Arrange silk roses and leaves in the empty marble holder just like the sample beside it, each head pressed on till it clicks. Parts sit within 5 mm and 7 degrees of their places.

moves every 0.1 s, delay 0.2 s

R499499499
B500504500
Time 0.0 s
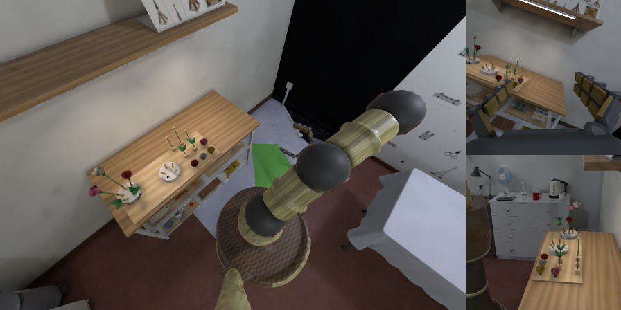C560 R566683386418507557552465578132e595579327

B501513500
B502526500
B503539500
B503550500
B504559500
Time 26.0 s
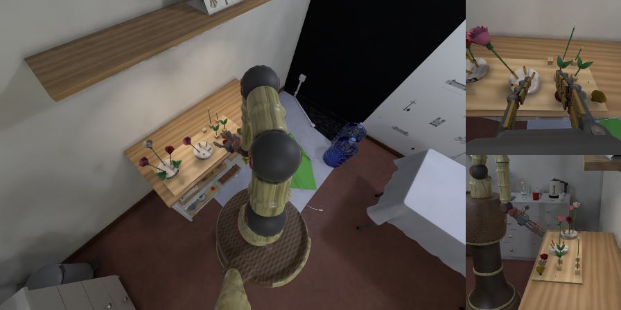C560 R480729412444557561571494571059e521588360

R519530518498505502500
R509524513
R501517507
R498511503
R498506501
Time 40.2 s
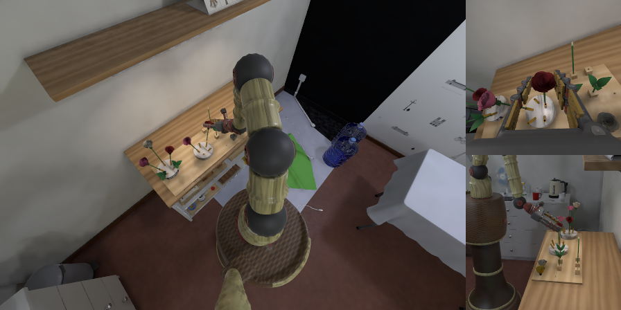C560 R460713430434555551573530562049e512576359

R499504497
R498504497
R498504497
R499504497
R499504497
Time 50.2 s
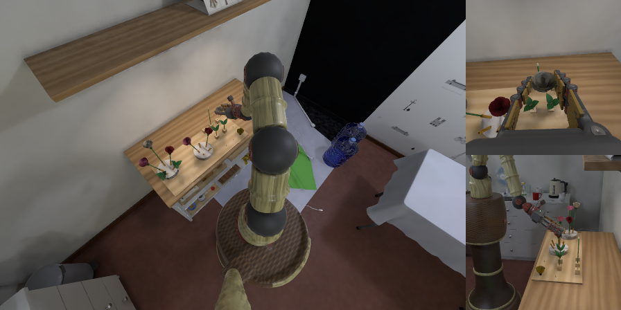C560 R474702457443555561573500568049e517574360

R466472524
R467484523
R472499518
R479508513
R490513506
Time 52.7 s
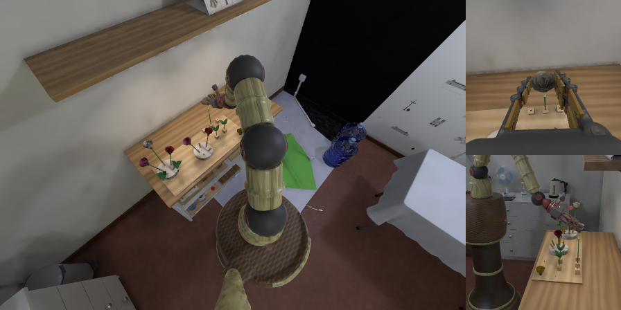C560 R455703471443555561573500568049e507581365

R500509498
R500507498
R500504498
R500502498
R500502498
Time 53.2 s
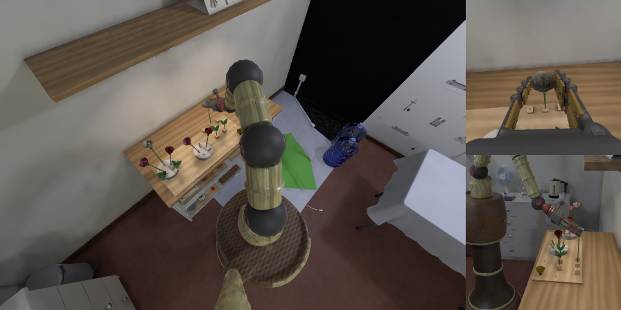C560 R455709471443554561573500568049e507585367

hold
hold
hold
R500499498
R500501498
R500503498
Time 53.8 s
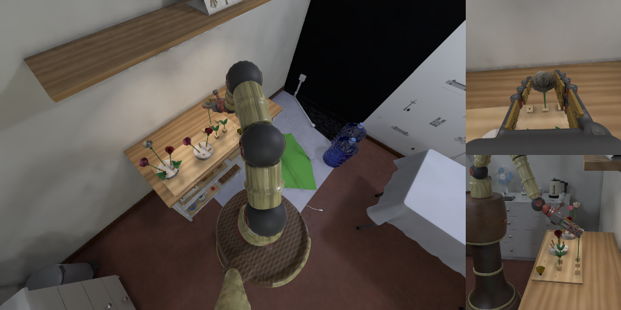C560 R455710471443555561573500568049e507586367

R500504499
R500503499
R500504498
R500505497
R500506497
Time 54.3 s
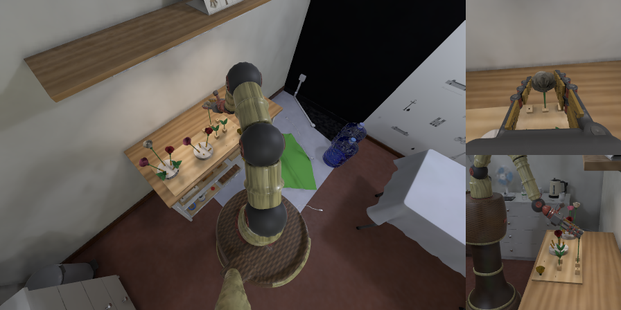C560 R455711472443554562573500568049e506588369

R500507497499500499500
hold
hold
hold
R501498496
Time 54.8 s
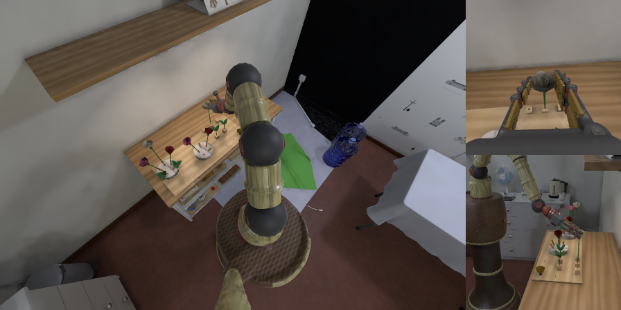C560 R455711472442554562573500568049e506589369

R501489496
R500471497
R499454496
R496448488500500499500
R491453478
R484459468499500499500
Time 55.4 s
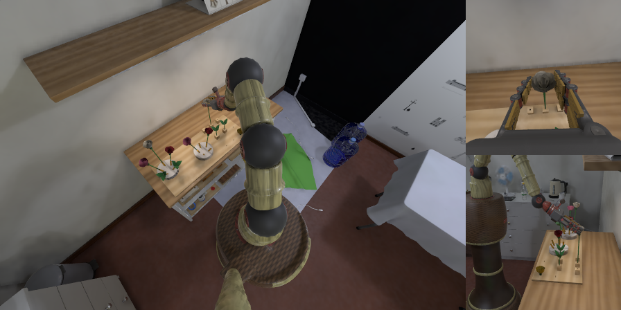C560 R455700470443555561574500568049e507577361

R479464461498500498500
R477468455497499498500
R476471452497499498500
R476476449498499498500
R476481448498499498500
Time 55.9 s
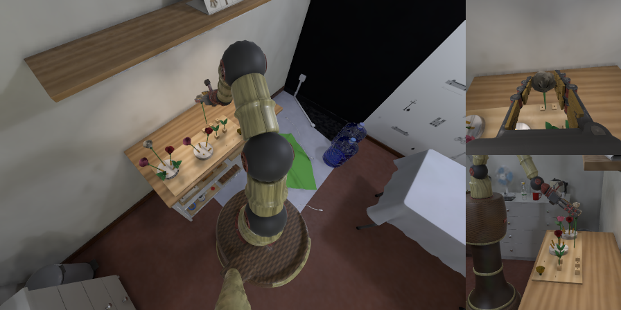C560 R446680451445558560574500568049e504559345

R476491449498499498500e489484472
R478500452497500498500e488491478
R483511462e488499488
R489516473
R495517485
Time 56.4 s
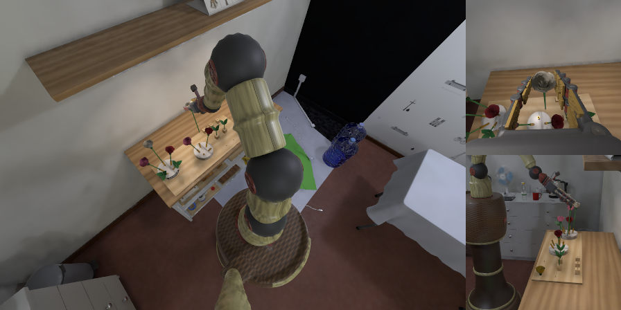C560 R436677430447562558574499567049e499551330

R499513493
R502508497
R502503498500499500500
R501500499
hold
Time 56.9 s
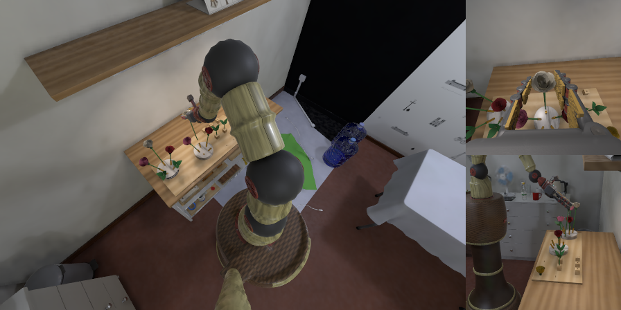C560 R434684425447562558574500568049e497554331

hold
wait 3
R502498499
hold
hold
hold
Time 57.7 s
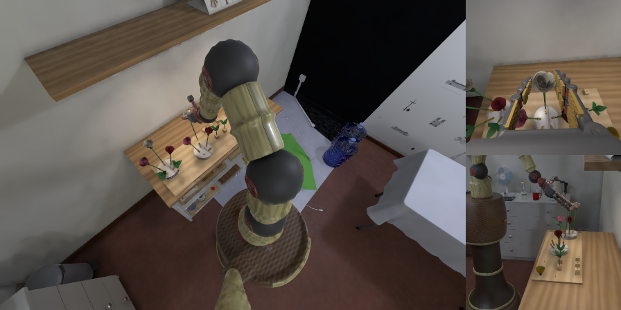C560 R434684425447563557573500568049e497554331

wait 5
R501500499
R501502498
R502504498
R502504497
R503504497
R503504497
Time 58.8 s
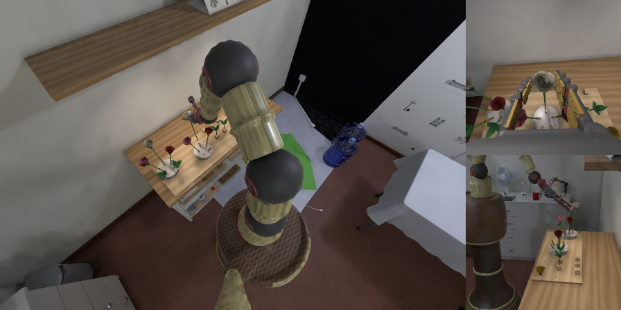C560 R434686424447563557573500568049e497555332

R502504498
R501505498
R501505498
R501504498
R502504499
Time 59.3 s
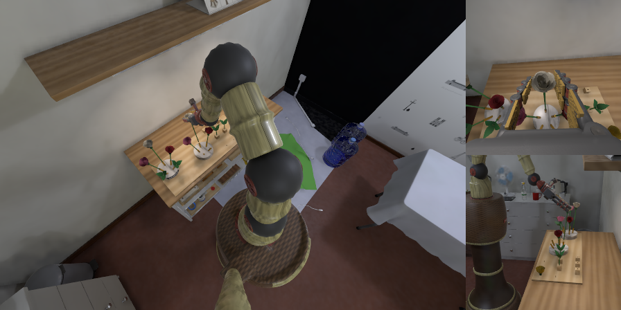C560 R435689424447563557573500568049e497557334

R502504499
R502505498
R501504498
R501505498
R500504499
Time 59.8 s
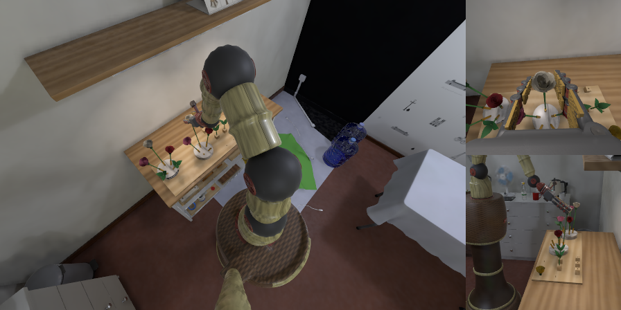C560 R435692423447563557573500568049e496558335

R501504499
R502504498
R503504497501500501500
R503504497
R503504497501501501500
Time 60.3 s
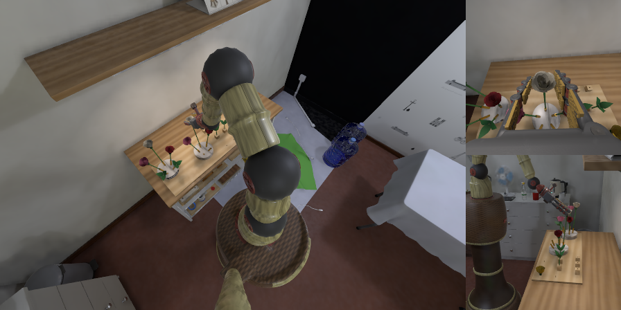C560 R436695423446562557573500568049e496560336

R503503497501501501500
R503503497501500501500
R503503498501500501500
R503504497501500501500
R503504497501500501500
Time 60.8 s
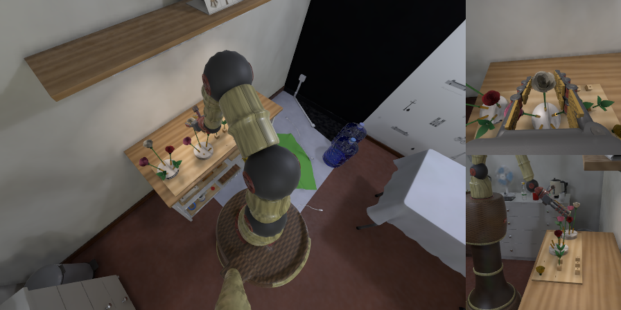C560 R437697422446560558573500568049e496562338

R502504497501500501500
R502504498501500501500
R502504497501500501500
R502504498501500501500
R502504498501500501500
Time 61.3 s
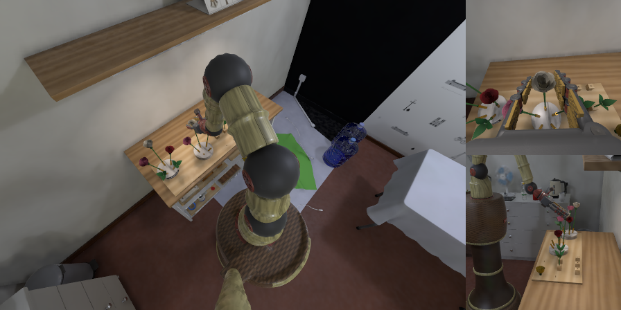C560 R438700421445559559573500568049e495565339

R501503499
hold
hold
hold
R499500500
R497500502499500499500
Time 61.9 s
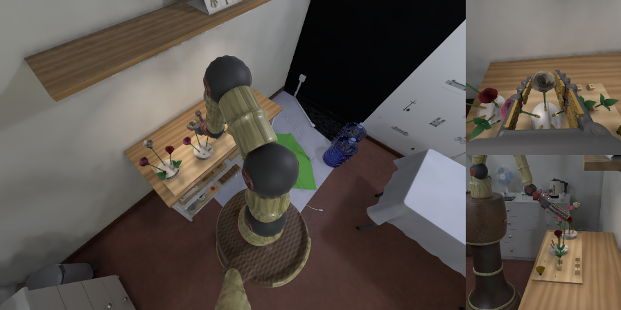C560 R438702421444558560573501568049e495566340

R496501503
R496501503
hold
R500500499500500499515
hold
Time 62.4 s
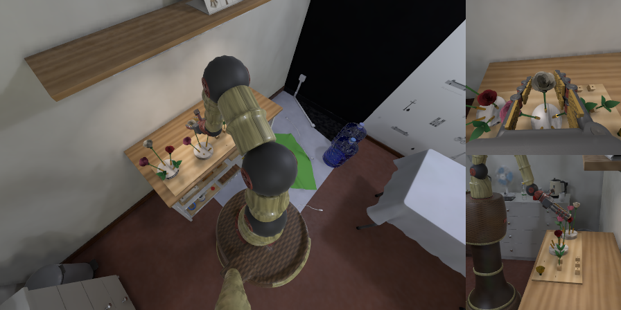C560 R436702423445559559573500568049e494567341

R501500499
hold
hold
hold
hold
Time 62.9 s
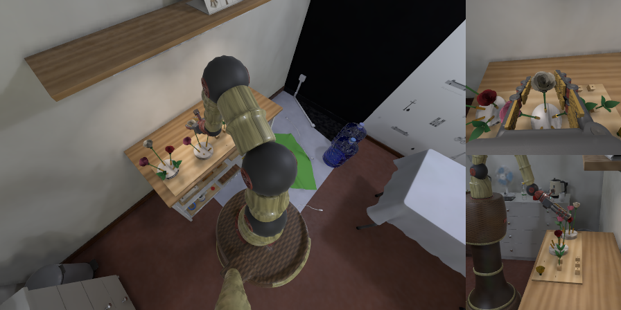C560 R436703423445559559573500568057e494567341

hold
hold
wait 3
R501497498
R505493494
R511488488500500501460
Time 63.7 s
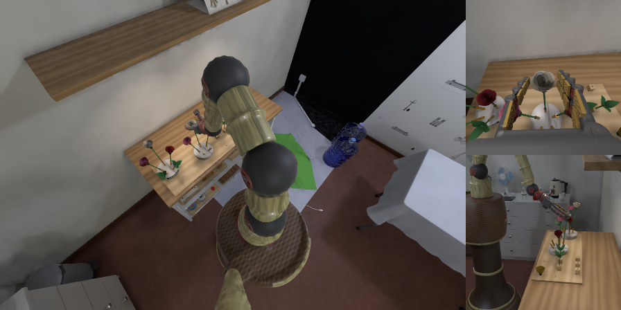C560 R436702423445559559573500568064e494567340

R519482481500500501460
R525480477500500500460
R532488480500499500500
R538501488500498500500
R542519499500496500460
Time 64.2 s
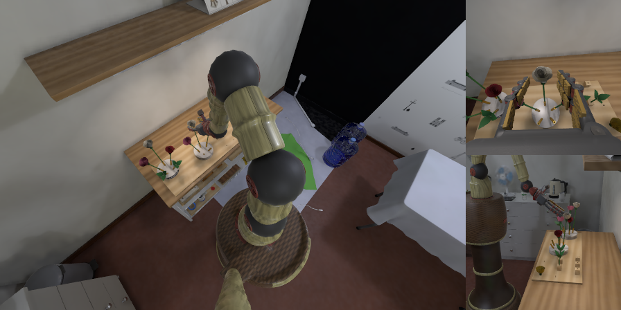C560 R448696415445559559573500568059e501559334

R543531508501496501463
R541540514501495501500
R538542516501495501500
R534542518501496501500
R532544518501496501500
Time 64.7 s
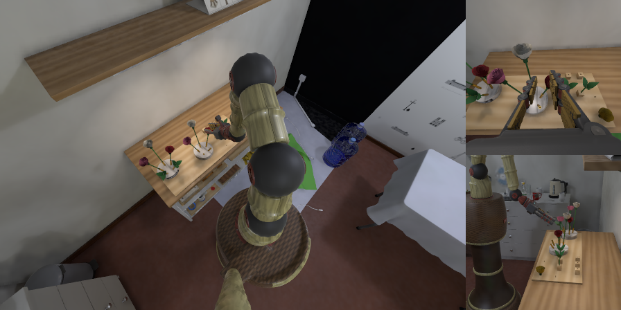C560 R465711418440557555568501574020e512571348

R528545520501496500500
R525546521501496500500
R519544522501497500500
R514542522501497500500
R506535520501498500500
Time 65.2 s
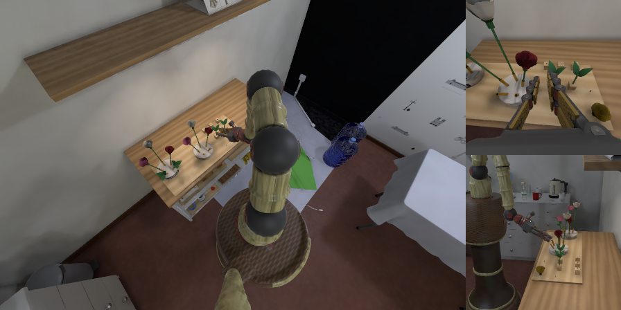C560 R479736430434556551561501579018e524595365

R500527516
R494516512
R492508507
R494504503
R496501502
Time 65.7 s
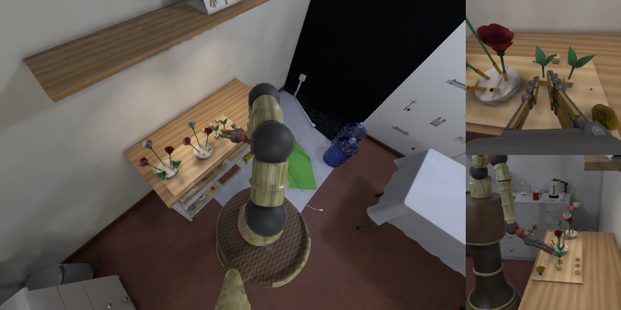C560 R478747436433555550560501580018e524609371

hold
hold
hold
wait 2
R499498498
hold
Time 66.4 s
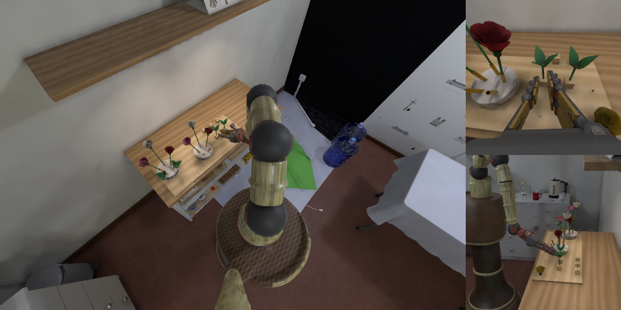C560 R477748438434555550561500580018e523609372

hold
R500498498
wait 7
R497500501
R494502503500499500500
R490505506
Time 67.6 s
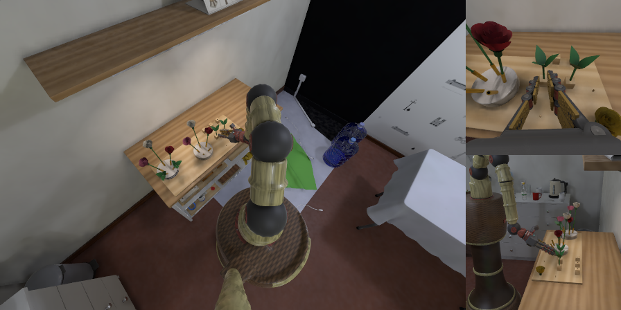C560 R476749438434555550560500580018e523610372

R489506508
R488507509501500500500
R488507508
R489506506
R492505504
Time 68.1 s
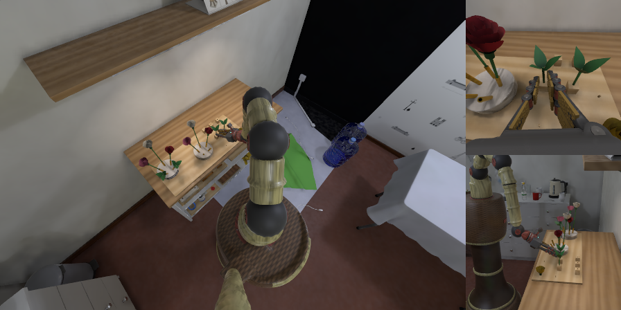C560 R471753442433555550560500580018e519615373

R495503502
R497501501
hold
hold
hold
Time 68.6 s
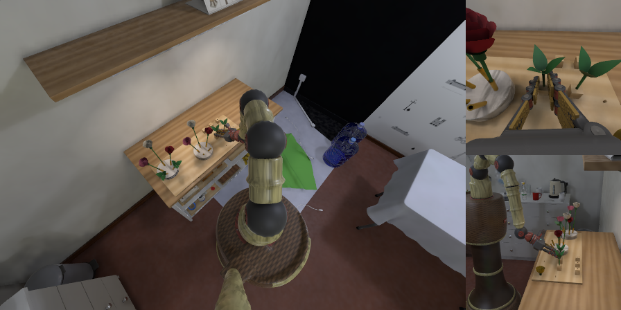C560 R469755444433555550560500580018e518617374

R500498499500500500482
hold
hold
hold
hold
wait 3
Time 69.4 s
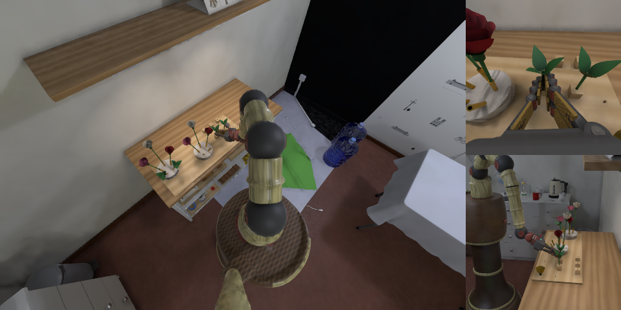C560 R469755444433555550560500580005e518617374

hold
hold
hold
hold
R500490498
R500480498
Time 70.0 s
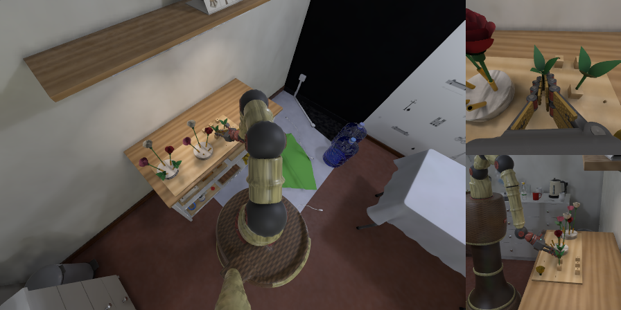C560 R469755444433555550560500580003e518617374

R500466498
R501458495501500500500
R504455486503500501500
R508460473505500502500
R509466460509499503500
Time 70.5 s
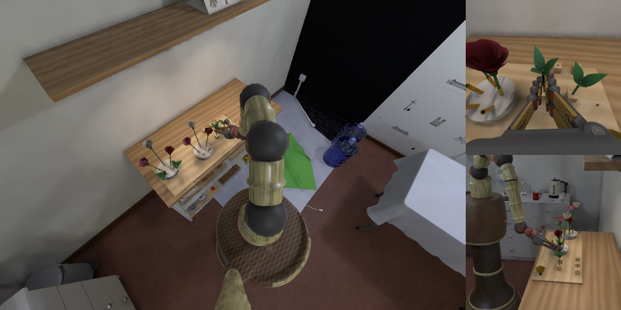C560 R469742443434555551560499580003e518603370

R506472451511499503500
R501477445512500503500
R495481444513500504500
R488485444513499504500
R483490444513499504500
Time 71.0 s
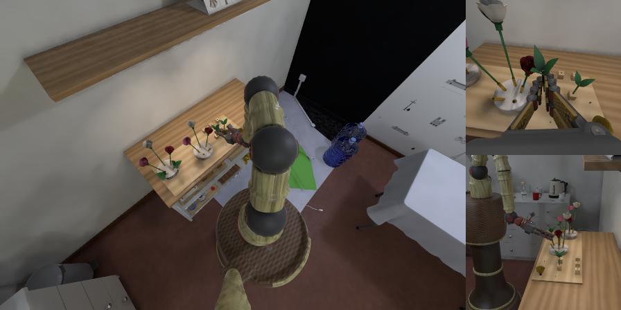C560 R471727422432544559561489579003e519594360

R477494446513500504500e476520495
R472499448513500504500
R468507454513500503500
R468515461511499503500
R473521473508499502500
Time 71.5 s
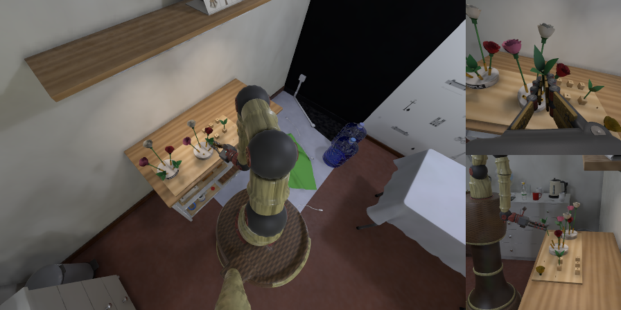C560 R461724397430526566561476575003e507604356

R481522485505500502500
R489518495
R496513500
R499507502
R500504501
